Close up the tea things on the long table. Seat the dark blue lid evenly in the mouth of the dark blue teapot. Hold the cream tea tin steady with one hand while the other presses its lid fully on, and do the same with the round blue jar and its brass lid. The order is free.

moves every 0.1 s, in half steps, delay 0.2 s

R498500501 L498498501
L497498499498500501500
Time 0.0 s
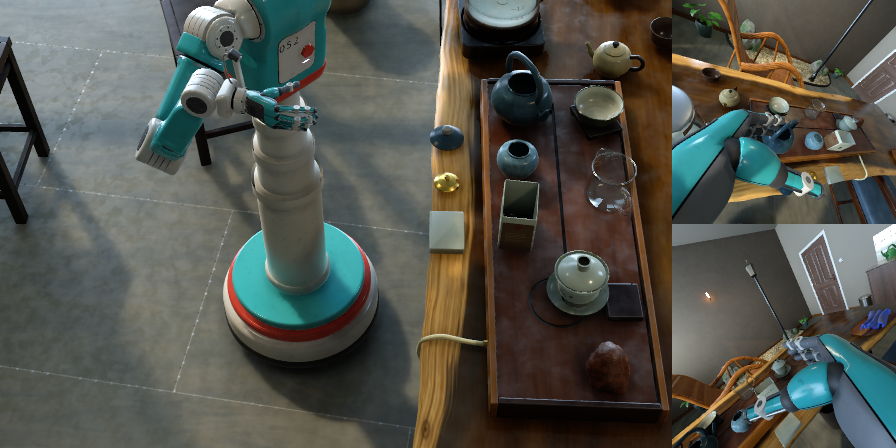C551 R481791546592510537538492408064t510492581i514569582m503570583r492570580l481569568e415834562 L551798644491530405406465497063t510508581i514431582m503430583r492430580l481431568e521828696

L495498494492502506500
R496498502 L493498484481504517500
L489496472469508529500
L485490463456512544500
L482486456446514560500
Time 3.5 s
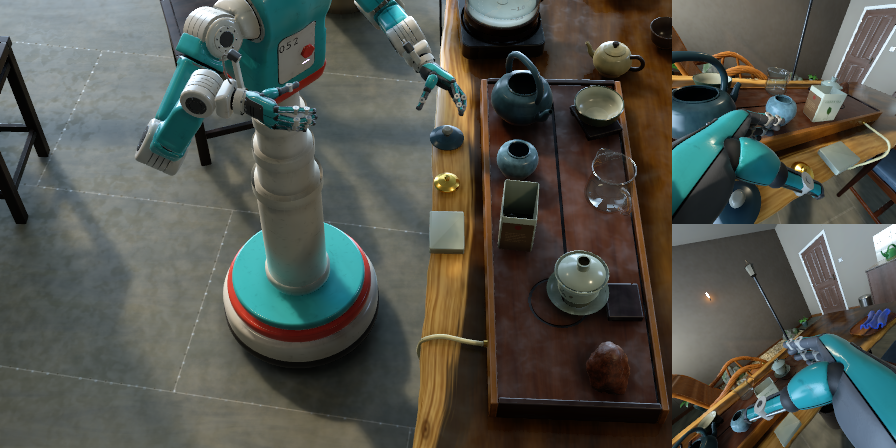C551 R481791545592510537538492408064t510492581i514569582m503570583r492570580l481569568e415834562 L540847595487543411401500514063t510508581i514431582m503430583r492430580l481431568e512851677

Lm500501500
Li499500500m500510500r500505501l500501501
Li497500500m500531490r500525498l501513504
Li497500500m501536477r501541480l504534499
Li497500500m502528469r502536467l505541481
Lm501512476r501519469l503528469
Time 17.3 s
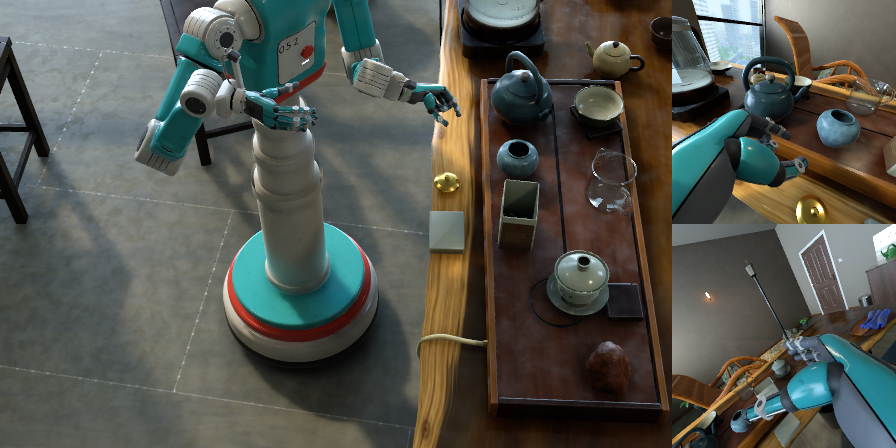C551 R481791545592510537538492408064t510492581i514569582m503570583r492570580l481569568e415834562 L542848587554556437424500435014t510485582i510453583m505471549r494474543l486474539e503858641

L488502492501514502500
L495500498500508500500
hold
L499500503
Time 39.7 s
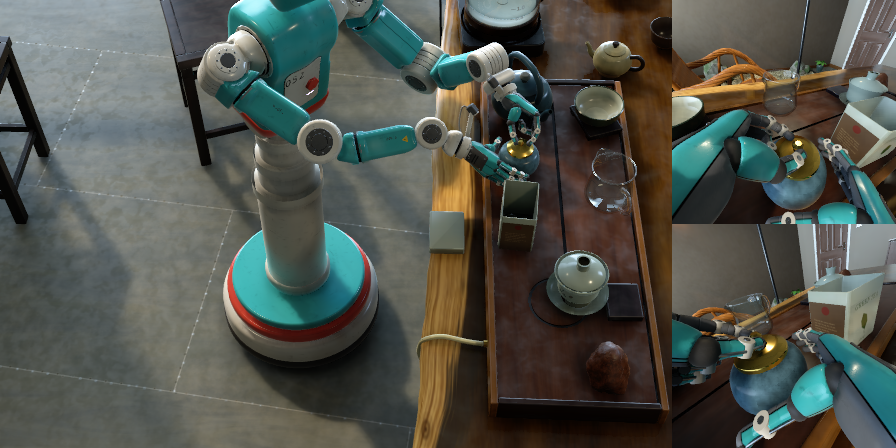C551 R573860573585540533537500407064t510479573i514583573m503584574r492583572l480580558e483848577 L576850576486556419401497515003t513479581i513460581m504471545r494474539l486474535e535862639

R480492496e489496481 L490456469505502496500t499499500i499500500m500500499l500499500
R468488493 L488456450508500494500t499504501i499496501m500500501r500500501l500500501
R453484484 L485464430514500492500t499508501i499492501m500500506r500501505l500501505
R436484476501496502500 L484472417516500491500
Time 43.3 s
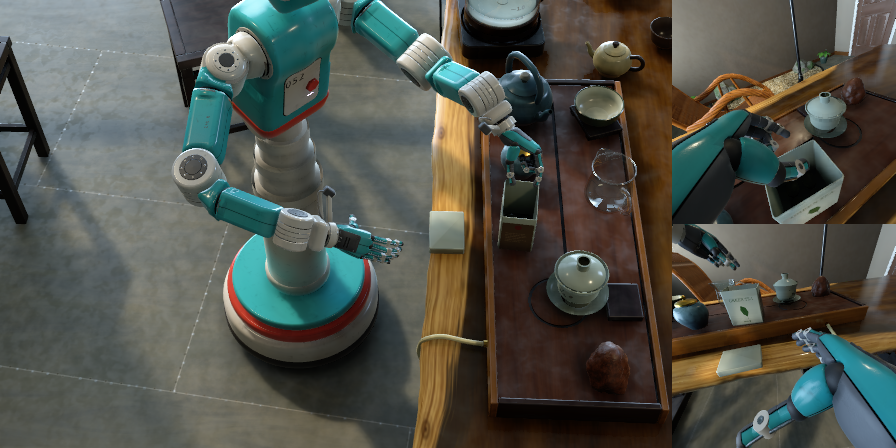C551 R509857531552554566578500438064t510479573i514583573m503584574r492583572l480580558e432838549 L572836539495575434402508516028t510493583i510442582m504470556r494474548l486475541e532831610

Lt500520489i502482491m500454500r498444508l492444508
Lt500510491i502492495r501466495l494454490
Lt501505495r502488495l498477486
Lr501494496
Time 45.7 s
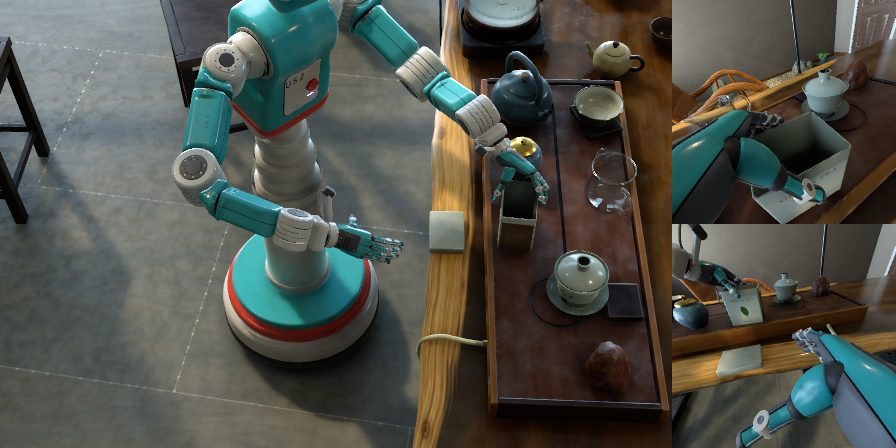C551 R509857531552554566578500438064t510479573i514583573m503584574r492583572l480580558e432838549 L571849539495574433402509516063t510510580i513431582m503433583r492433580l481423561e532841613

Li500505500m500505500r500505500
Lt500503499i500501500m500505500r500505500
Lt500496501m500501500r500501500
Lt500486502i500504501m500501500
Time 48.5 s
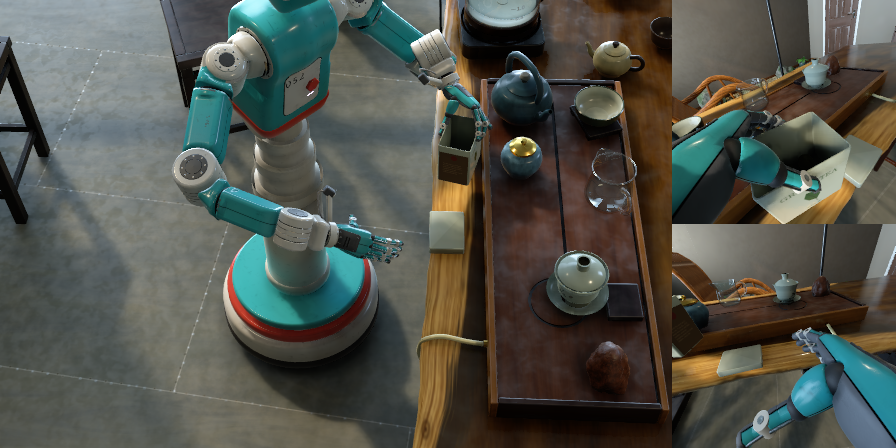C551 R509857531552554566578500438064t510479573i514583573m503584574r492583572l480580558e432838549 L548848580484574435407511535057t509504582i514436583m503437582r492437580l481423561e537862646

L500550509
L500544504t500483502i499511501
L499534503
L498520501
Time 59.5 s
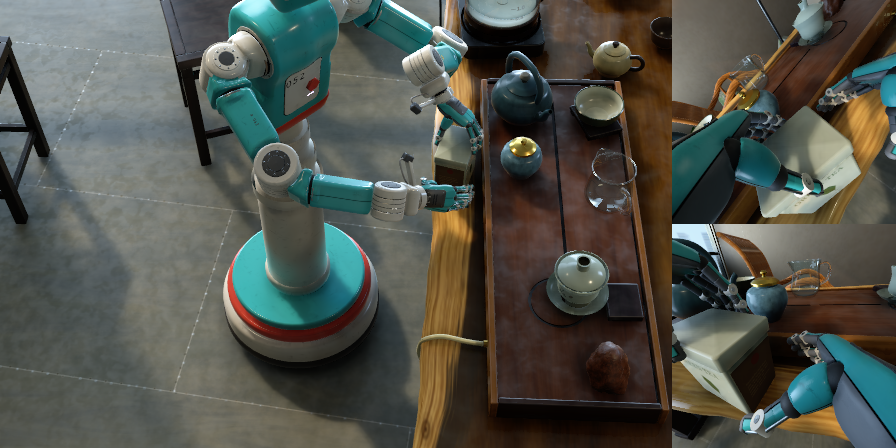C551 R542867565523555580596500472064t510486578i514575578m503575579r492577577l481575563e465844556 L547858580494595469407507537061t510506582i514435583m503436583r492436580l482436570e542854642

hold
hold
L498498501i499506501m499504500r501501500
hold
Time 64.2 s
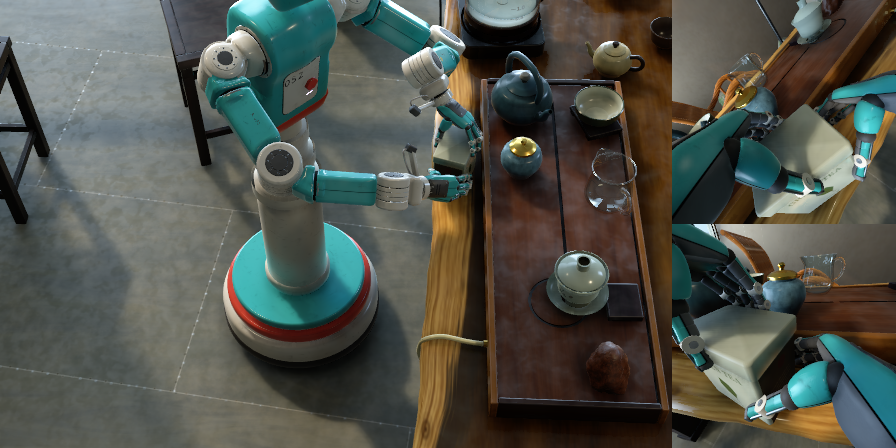C551 R544869573523555580596500472063t510493582i513568583m503564583r492562580l481561571e466846558 L547859581495595469408507537059t511506581i515437583m503437582r492437580l482434569e542855643

hold
hold
Rt501509502i501495501 L498506501
Rt500502500i500499500r500499500 L499498503t500468500i499515501m499508501r500504500l499502501
Rt500499499i500502499m500502500r500502500l500502499 L499498503t500490502i500505501m500503500r500502500l500501500
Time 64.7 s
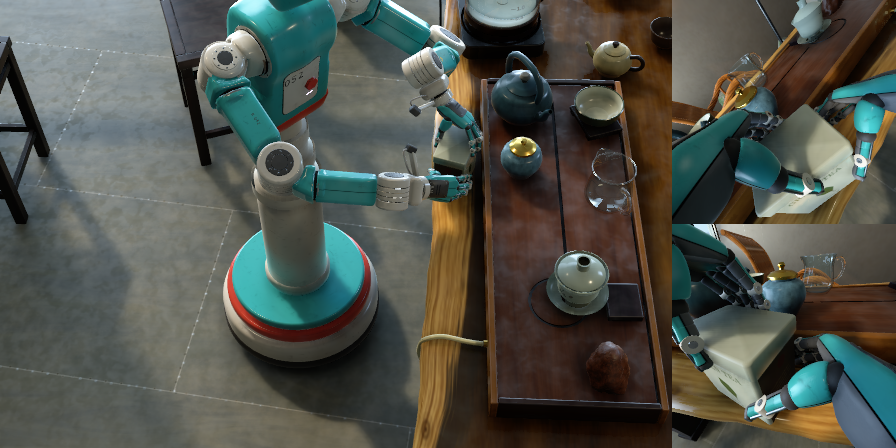C551 R544869573523555581596500473063t510493582i514568583m503564583r492562580l481561571e467846558 L547859581495595469408507537059t511506582i515436583m503436582r492436580l482434569e542854643

R497498503t499497499i499504498m500505500r500505500l500503498 Lt500501500i500499500m500499500r500499500l500499499
Rt499493497i500509495m500511498r500511499l500508496 Lt501503500i500497500m500497500r500497500l500497498
Rt498491495i500513492m500512496r500514496l500513492 Lt501503499i500495499m500495500r500496500l499494497
Rt500495497i500512492 Lt498508496i500489495m500487496r500487496l499489492
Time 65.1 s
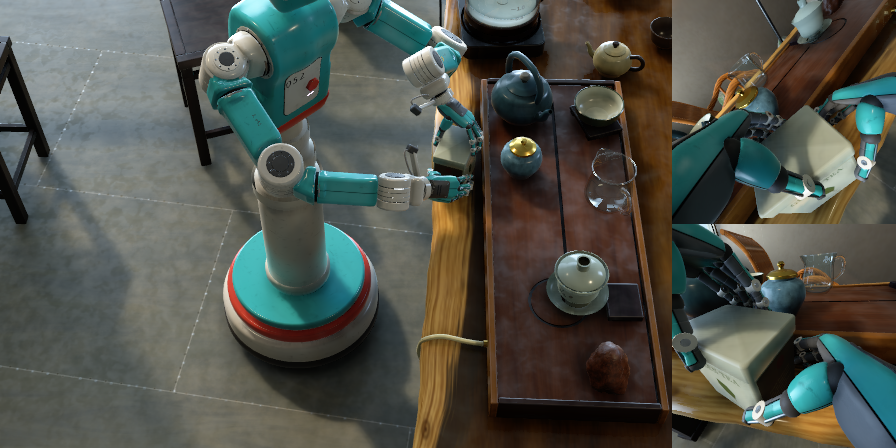C551 R544870573523555580596500472064t510488579i513572581m503571582r492570580l482566569e466846558 L547858581494595469407507537063t511510580i515433583m503434583r492435580l483434569e542854643

Ri500504497 Lt497507495i499491495m500489496r500489496l499490493
Rt501501500i500500499l499504497 Lt499505497l499495496
Ri501499500 Lt500500499
Ri501500499 Lt502498501i500497498
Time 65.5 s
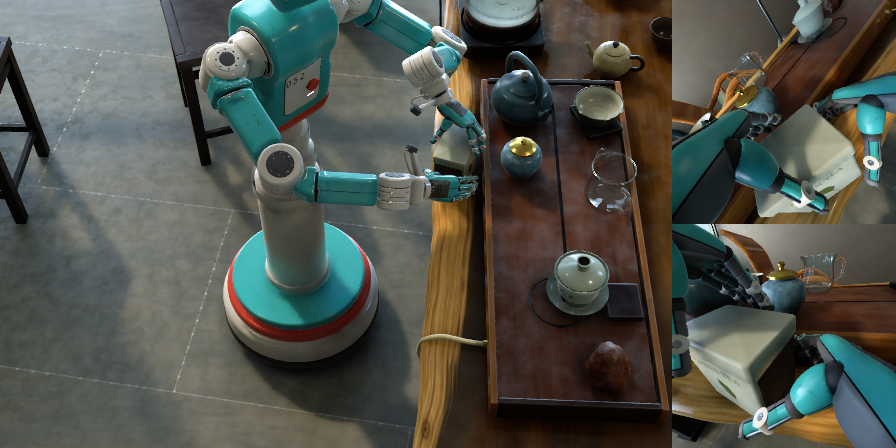C551 R544870573523555580596500472064t510484577i513577579m503577579r492578576l482574564e466846558 L547859581494595469407506537063t509517576i514426580m503423579r492423577l482425563e542854643

Ri501501498 L498498501m499500500
R496498500i500502498 Li500498498
R496496495i500502498 L498496501t499500500i500498498
R491490480i500502498 Li500498498
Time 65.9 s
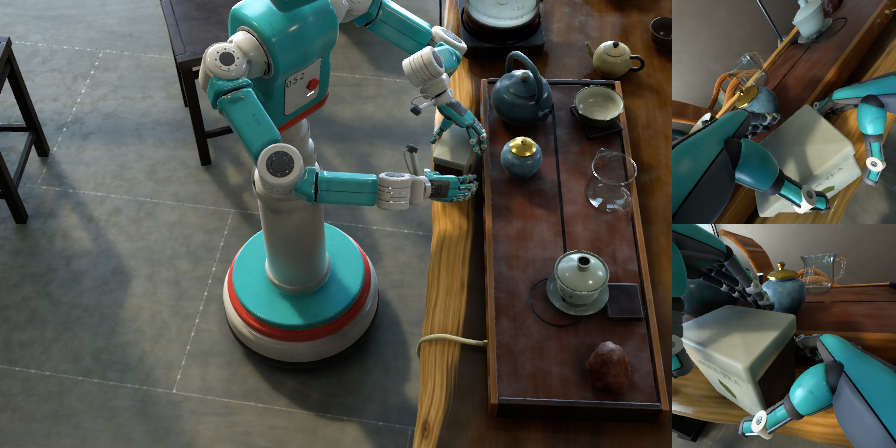C551 R544870573523555580596500472064t510485577i514575580m503577579r492578576l481576562e466846558 L547858581494595469407506537063t511515578i514426580m503423579r492423576l481425563e542854643

R483486464i500502498 L496498502496500502500i500497498
R469482446502504499500i500502498 L497498503488500503500i500497498
R454478433500508500500i500502498 L498498505481502506500
R437478425500514500500i500502498 L498498505474502510500
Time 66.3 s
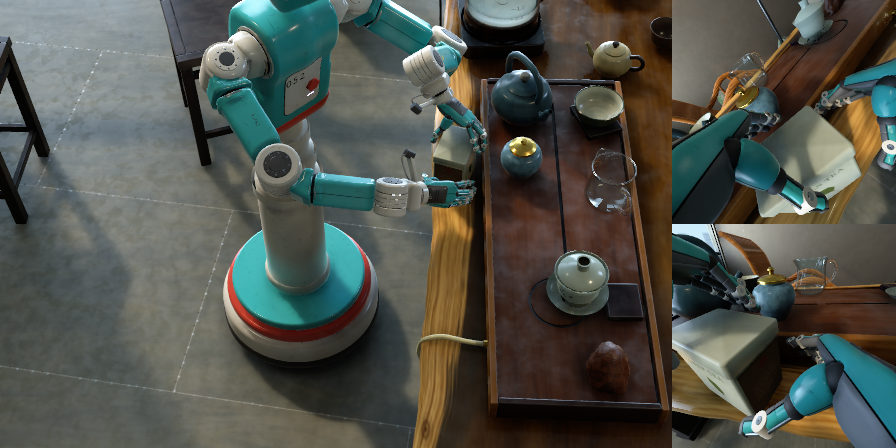C551 R541867565524554580596500471064t510485577i514575580m503577579r492578576l481576562e464845556 L547858581493594466407507537063t510515578i514426580m502423579r492423576l481425563e542855644

R428480423500520500500i500503498 L499498507467502510500
R419482425500522500500i500503498 L499500507466502511500
R419480425500522500500e433486482 L499500507468502512500
R423482427500520500500e440486490 L501498506476502509500
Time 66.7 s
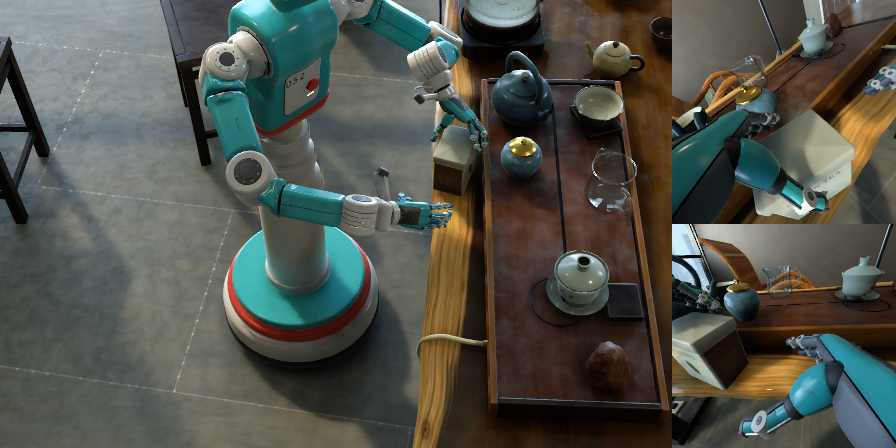C551 R525862547536554576590500457064t510485577i514575580m503577579r492578576l481576562e450843550 L547858582484581444407508537063t510515578i513426580m502423579r492423576l481425563e540859653

R428484434500520500500i500502498e451488494 L500498504483500506500
R444488451500516500500i500502498e464494499
R464492468500510500500i500502498e482494499 L499500503
R483496486i500502498
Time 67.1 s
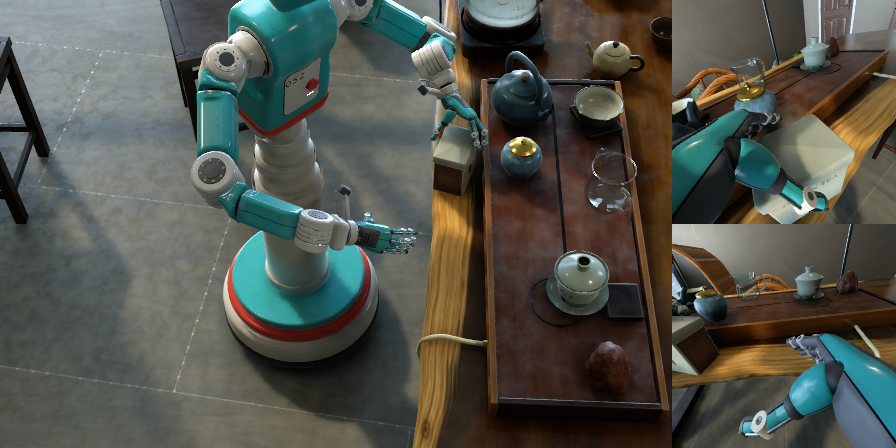C551 R513860534545554571585500447064t510485577i513575580m503577579r492578576l481576562e438840549 L547857582481574436407508536063t510515578i513426580m502423579r492423576l481425563e538860658

Ri500502498
Ri500503498
hold
Ri501503498
hold
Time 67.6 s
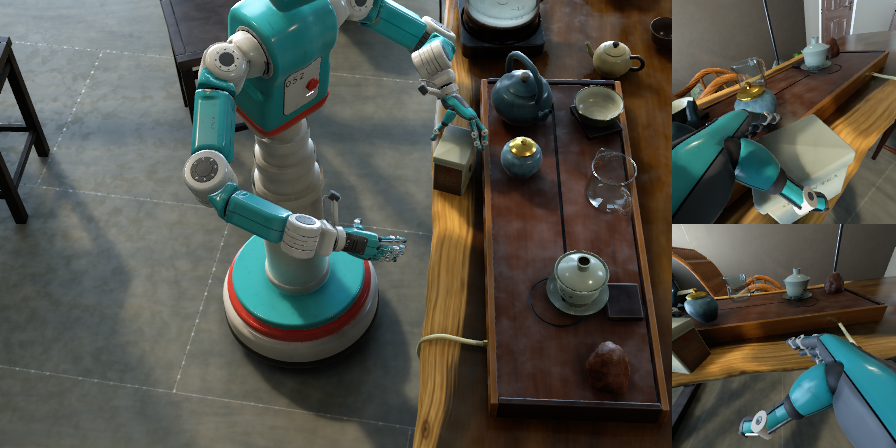C551 R511859532546554570584500445064t510485577i514575580m503577579r492578576l481576562e436840549 L547857582481575436407508536063t510515578i513426580m502423579r492423576l481425563e538860658

hold
R502500504i500502498
Ri500502498
Ri500502498
Ri500502498
Ri500502498
Ri500502498 L499500503
Ri500503498 L498502501497502499500
Ri500503498 L498504501
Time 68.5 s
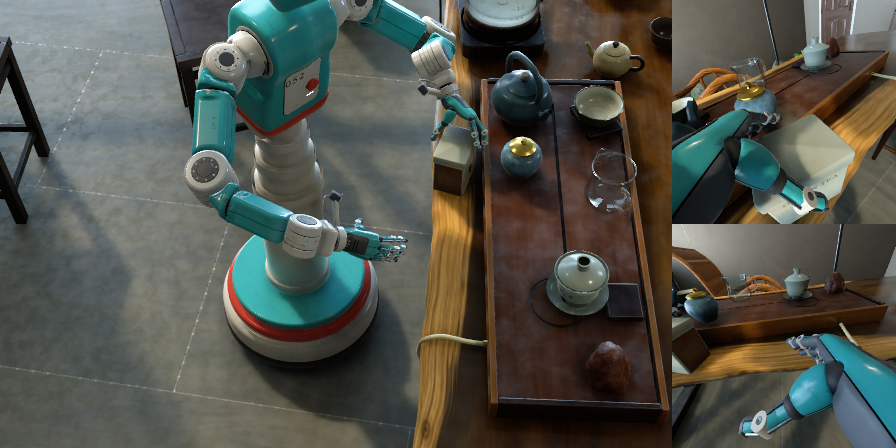C551 R511860532546554570584500445064t510485577i514575580m503577579r492578576l481576562e437840549 L547858582481574436407508536063t510515578i513426580m502423579r492423576l481425563e538860658

L499506503
hold
Ri500502498 L498502501
Ri500502498 Lt500496502i500508502m500505503r500505503
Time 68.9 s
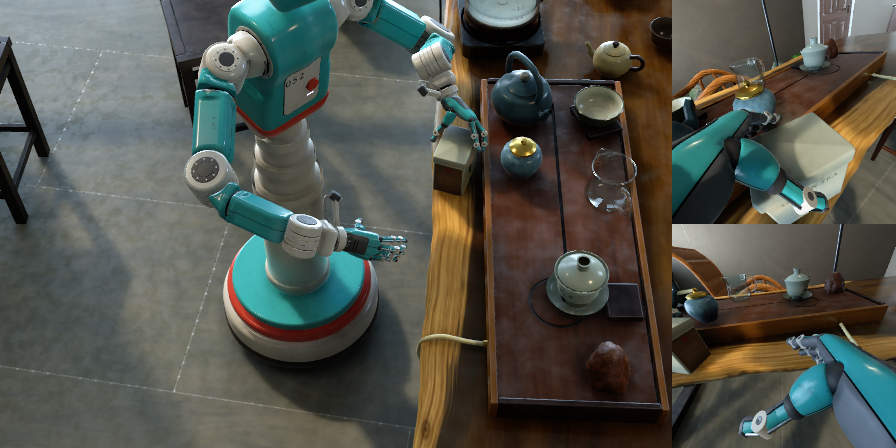C551 R511860532546554570584500445064t510485577i514575580m503577579r492578576l481576562e437840549 L547859582481574435407509537063t510515578i513426580m502423579r492423576l482424562e537861659

Ri500502498 Lt500495503i500509503
Ri500502498 Lm500506503r500505503
Ri500502498 Li500499500m500506502r500505502
Ri500502498 Lt500499500i500496499m500505501r500505501
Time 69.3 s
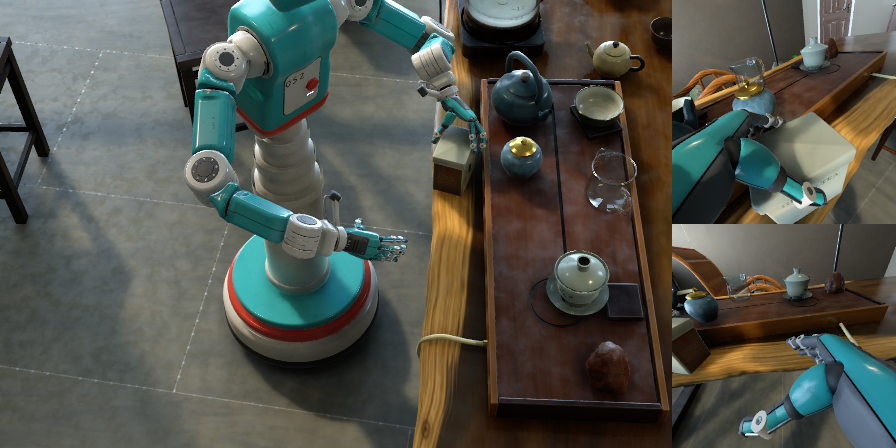C551 R511860532546554570584500445064t510485577i513575580m503577579r492578576l481576562e437840549 L547859582481574435407509537063t510513579i514434583m502428582r492428579l482425562e537861658

Ri500503498 Lm500505501r500505500
Lm500505500r500505500
Lm500505500r500505500
Lm500505500r500506500
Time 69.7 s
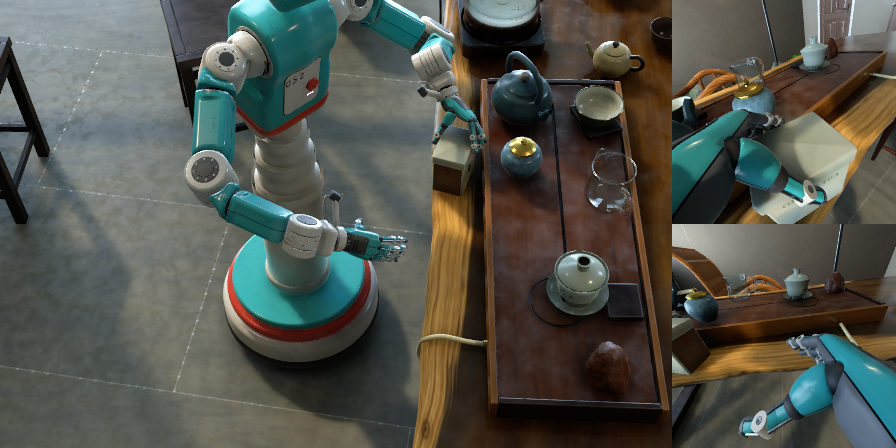C551 R511860532546554570584500445064t510485577i513575580m503577579r492578576l481576562e437840549 L547859582481574435407509537063t510511580i514431582m502434583r492434580l482425562e537861658

Lm500505500r500505500
Lt500496501i500502501m500501500r500502500
Lt500489503i500505502m500501500r500502500l500501501
Lt500482503i500509502m500503500
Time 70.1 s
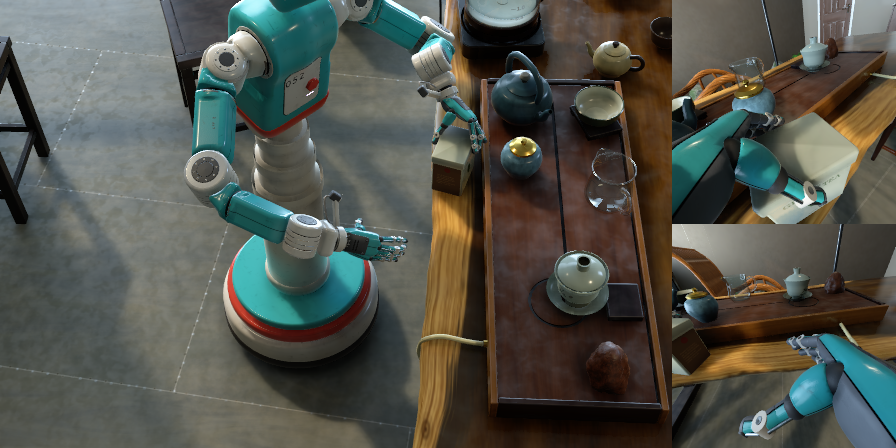C551 R511860532546554570584500445064t510485577i513576579m503577579r492578576l481576562e437840549 L547859582481574435407509537063t510511580i514431582m502438583r492438580l481425562e537861658

Lt499483503i500509502m500506500r500504500
Ri501501498 Lt499484503m500508500r500505501l500502501
Ri501501498 Lt498485502
Ri500501498 Ll500502501
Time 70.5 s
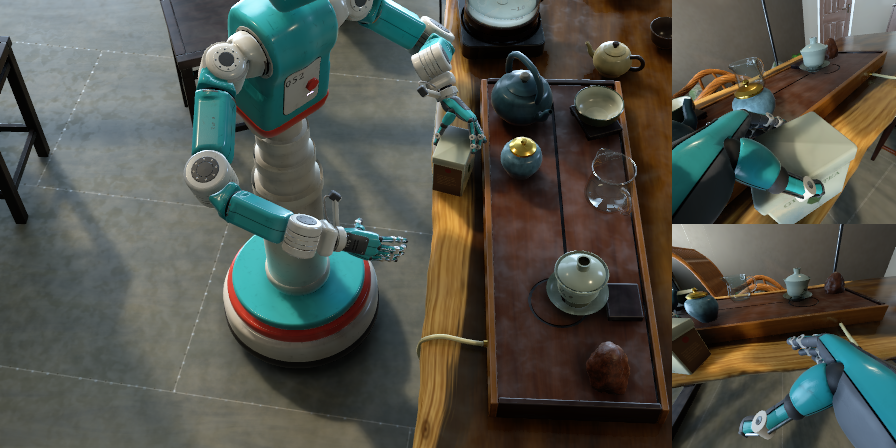C551 R511860532546554570584500445064t510485577i514575580m503577579r492578576l481576562e437840549 L547859582481574435407509537061t511507581i514435583m502437583r491438581l482427564e537861658

Ri500502498 Lt497484502r501504500l500501501
Ri500502498 Li500507501
Ri500503498
L501496502
Ri500503498 L499488503
Ri500502498 L499474503498498501500t496485502
Ri500502498 L499462503497496499500
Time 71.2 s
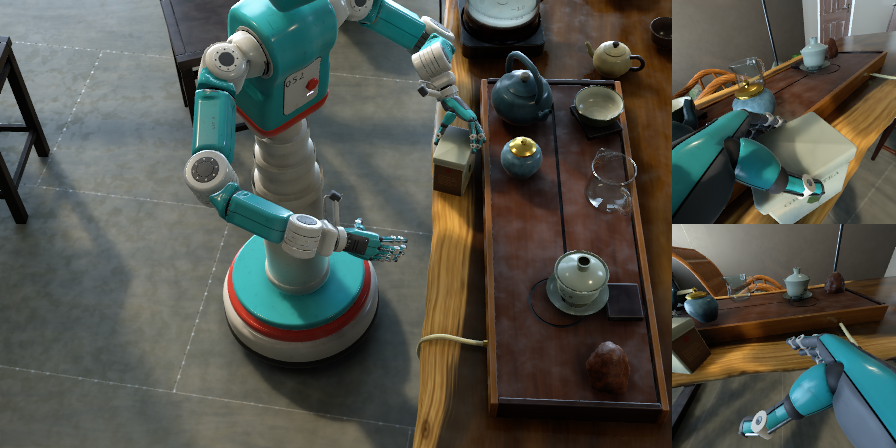C551 R512860532546554570584500445064t510485577i514575580m503577579r492578576l481576562e437840549 L547858582481574435407509537061t511507581i514435583m502437583r492437580l481426564e538861658

Ri500502498 L497452499499494498500
R497498503i500502498 L498446495500494500500
Ri500502498 L499452478500494500500
Ri501502498 L501462460500494500500
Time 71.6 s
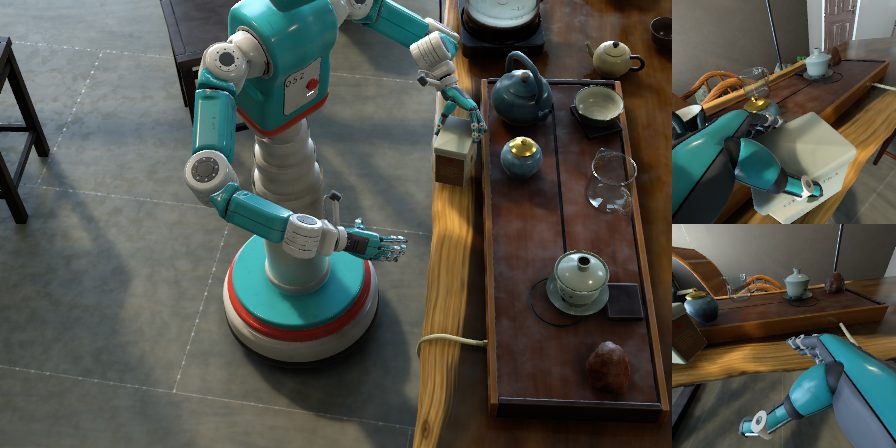C551 R511860532546554570584500445064t510485577i513575580m503577579r492578576l481576562e437840549 L547847581484574434406509533061t509507581i514436583m502437583r492437580l481427564e540858652

Ri501503498 L504476432500494500500t499485502i499506501m501508499
L507488413500492500500
Ri500503498 L515496407499492498500
L523498410499494498500
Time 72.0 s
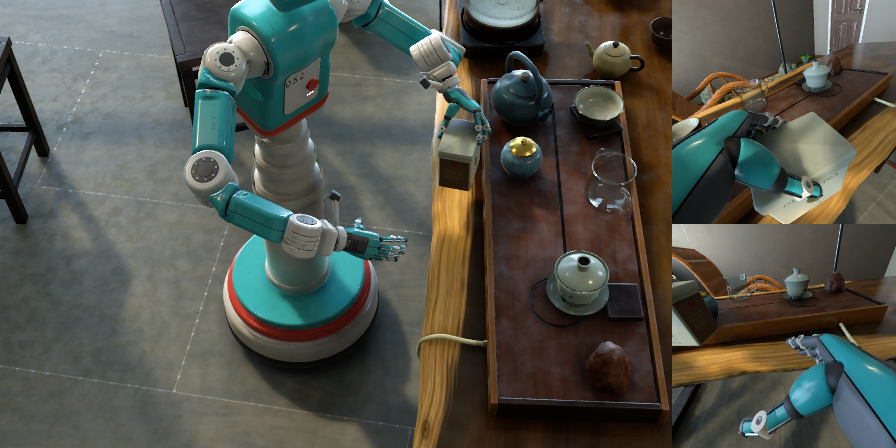C551 R511860532546554570584500445064t510485577i514575580m503577579r492578576l481576562e437840549 L549843567487574434405509528061t509507581i513436583m502437583r492437580l481427564e541854637

Ri500502498 L539498423500494500500t500486502i500507501l500499500
Ri500502498 L555498438498492501500
Ri500502498 L567500450498492501500
Ri500502498 L570500457497494499500l500499499
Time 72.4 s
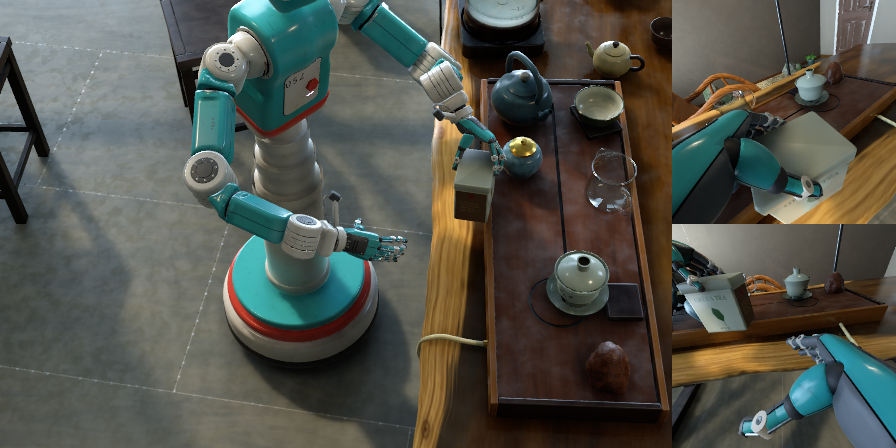C551 R511860532546554570584500445064t510485577i514575580m503577579r492578576l481576562e436840549 L558843548491574433403509523061t510507581i513436583m502437583r492437580l481425563e537848623

Ri500502498 L564506466499494498500l500504503
Ri500503498 L552514474500494500500
Ri500503498 L534518487
L516518497
